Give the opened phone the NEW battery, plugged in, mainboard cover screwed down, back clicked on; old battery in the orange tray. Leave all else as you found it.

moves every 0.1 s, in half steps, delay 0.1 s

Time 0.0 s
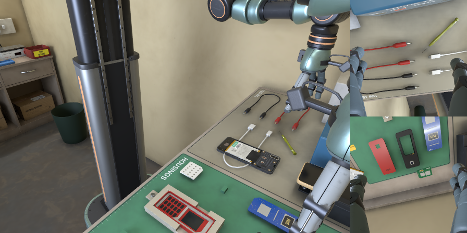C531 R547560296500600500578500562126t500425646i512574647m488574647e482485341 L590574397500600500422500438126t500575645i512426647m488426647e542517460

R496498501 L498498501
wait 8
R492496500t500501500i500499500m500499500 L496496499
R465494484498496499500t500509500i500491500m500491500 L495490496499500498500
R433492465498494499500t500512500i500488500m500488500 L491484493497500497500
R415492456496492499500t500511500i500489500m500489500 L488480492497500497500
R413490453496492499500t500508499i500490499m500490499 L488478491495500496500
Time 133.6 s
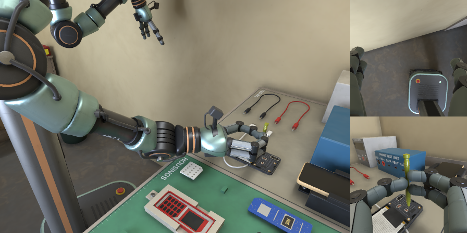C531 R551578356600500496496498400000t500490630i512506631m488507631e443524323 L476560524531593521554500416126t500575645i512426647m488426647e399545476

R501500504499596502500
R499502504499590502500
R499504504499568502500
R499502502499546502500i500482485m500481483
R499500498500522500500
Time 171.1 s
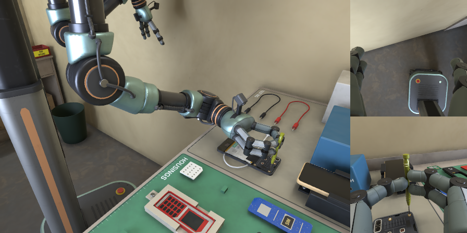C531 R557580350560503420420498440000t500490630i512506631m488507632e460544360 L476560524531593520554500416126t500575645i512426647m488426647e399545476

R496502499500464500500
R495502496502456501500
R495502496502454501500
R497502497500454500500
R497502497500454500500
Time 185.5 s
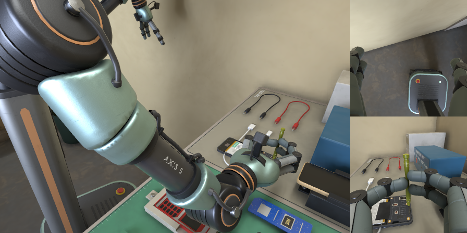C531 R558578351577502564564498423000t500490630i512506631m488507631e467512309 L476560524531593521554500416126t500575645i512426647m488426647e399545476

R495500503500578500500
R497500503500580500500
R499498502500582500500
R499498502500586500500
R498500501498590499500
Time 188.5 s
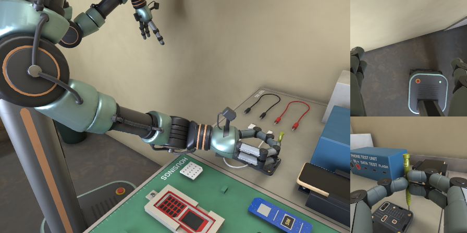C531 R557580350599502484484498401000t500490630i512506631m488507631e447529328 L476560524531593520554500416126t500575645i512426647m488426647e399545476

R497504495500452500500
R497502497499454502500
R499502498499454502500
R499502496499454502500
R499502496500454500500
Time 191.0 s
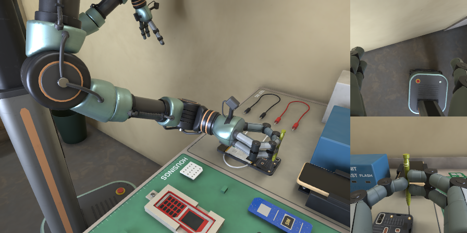C531 R557578350580502440440499420000t500490630i512506631m488507631e451540348 L476560524531593520554500416126t500575645i512426647m488426647e399545476

R500500500499534502500
R499498498500514500500
hold
hold
R498500499
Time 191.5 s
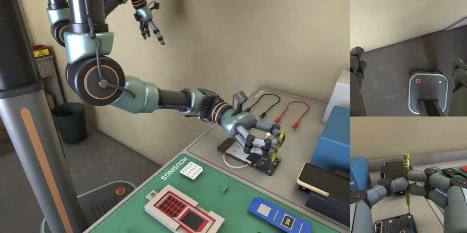C531 R556579350559503420420498441000t500490630i512506631m488507631e460544359 L476560524531593520554500416126t500575645i512426647m488426647e399545476

R500504500
R500504500
R498504499
R496504499
R498504499
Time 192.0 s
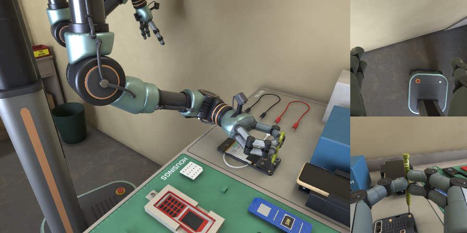C531 R557580350560502420420499440000t500490630i512506631m488507631e460544360 L476560524531593520554500416126t500575645i512426647m488426647e399545476

hold
hold
R496502499500482500500
R496502499500464500500
R495502496502454501500
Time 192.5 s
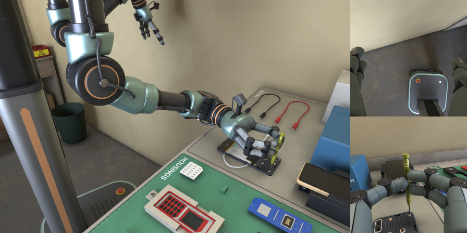C531 R557580350563502422422499437000t500490630i512506631m488507631e459544359 L476560524531593520554500416126t500575645i512426647m488426647e399545476

R495502496502452501500
R497502497500454500500
R497502497500454500500
R497502497500454500500
R497502495500452500500
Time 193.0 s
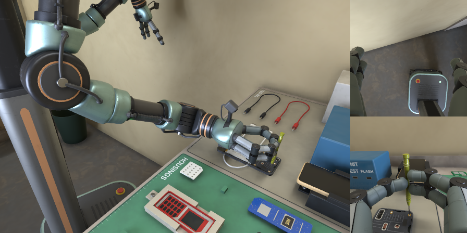C531 R557580350588502453453499412000t500490630i512506631m488507631e448537342 L476560524531593520554500416126t500575645i512426647m488426647e399545476

R499502496499452502500t500517490m500481484
R499504498499452502500
R497504497499454502500
R497504495500454500500
R499504496500454500500
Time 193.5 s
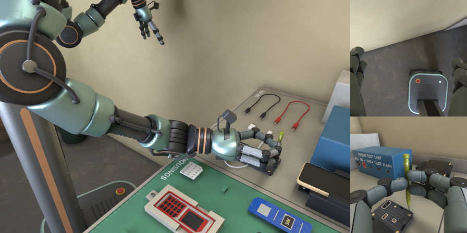C531 R557580351600502492492499400000t500490630i512506631m488507631e448527325 L476560524531593520554500416126t500575645i512426647m488426647e399545476

R499504496499454502500
R499504496499454502500
R499502496499454502500
R499502496500452500500
R499502498500454500500
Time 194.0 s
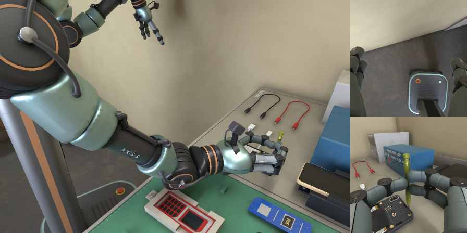C531 R557580351595502532532499405000t500490630i512506631m488507631e456517313 L476560524531593520554500416126t500575645i512426647m488426647e399545476

R499502498500454500500
R501502498498454501500
R501502498498452501500
R501502498499454502500
R501502498500454500500
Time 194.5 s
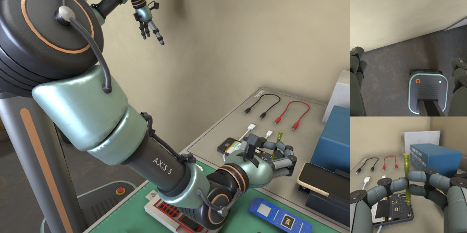C531 R557580351574502567567498426000t500490630i512506631m488507631e467515311 L476560524531593520554500416126t500575645i512426647m488426647e399545476

R501502498500456500500
R500498500498472501500
R500494500498488501500
R498490499
R498486499500504500500
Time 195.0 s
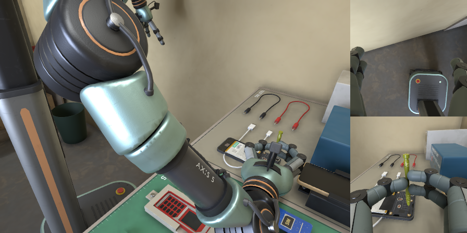C531 R557580352552503585585499448000t500490630i512507631m488507631e477518314 L476560524531593520554500416126t500575645i512426647m488426647e399545476

R498488501501530498500
R495490503501556498500
R491496502500570500500
R491498502500574500500
R493498502500576500500
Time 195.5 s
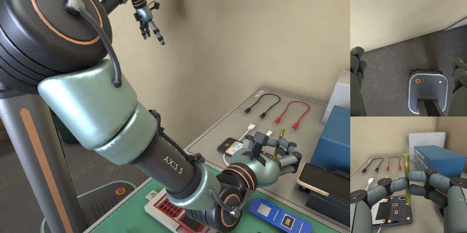C531 R558578351577502564564498423000t500490630i512506631m488507631e467512309 L476560524531593521554500416126t500575645i512426647m488426647e399545476

R495498503500578500500
R497498503500580500500
R499498502500582500500
R499498502500584500500
R499500502500588500500
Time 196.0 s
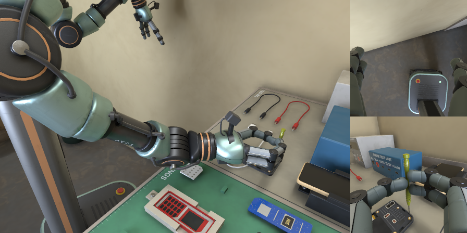C531 R557578350600502500500499400000t500490630i512506631m488507631e449523320 L476560524531593521554500416126t500575645i512426647m488426647e399545476

R499502504499588502500
R499504504499570504500
R499504504499546502500
R498502499498522499500
hold
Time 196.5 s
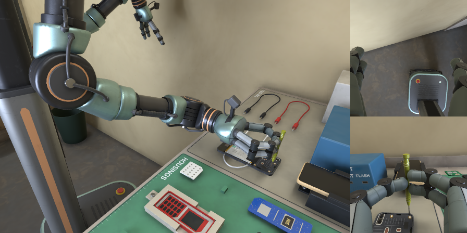C531 R557579350579503439439499421000t500490630i512506631m488507631e451540348 L476560524531593520554500416126t500575645i512426647m488426647e399545476

R497496497500500500500
hold
hold
R500502500500500500500
R500504500
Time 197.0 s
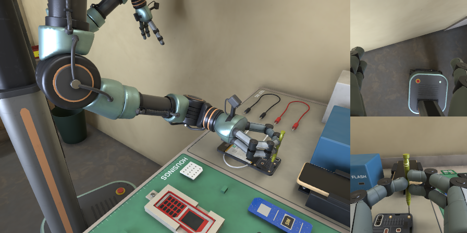C531 R557579350577503437437499422000t500490630i512506631m488507631e451541350 L476560524531593520554500416126t500575645i512426647m488426647e399545476

R498504499
R496504499
R498504499
R498504499
hold
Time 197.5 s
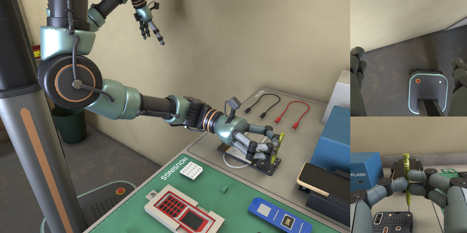C531 R557580350577503437437499423000t500490630i512506631m488507631e452541350 L476560524531593520554500416126t500575645i512426647m488426647e399545476

hold
R496502499501482502500
R497502497500464500500
R495502495500454500500
R497502495500454500500
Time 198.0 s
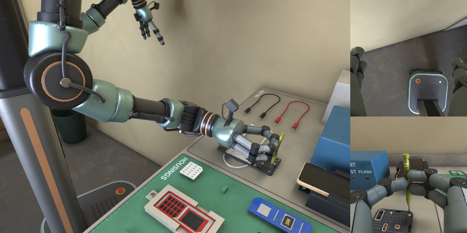C531 R557580350586502450450499414000t500490630i512506631m488507631e449539345 L476560524531593520554500416126t500575645i512426647m488426647e399545476

R497502497500454500500
R497504497500454500500
R497504497499452502500
R497504495499452502500
R499504496499454502500
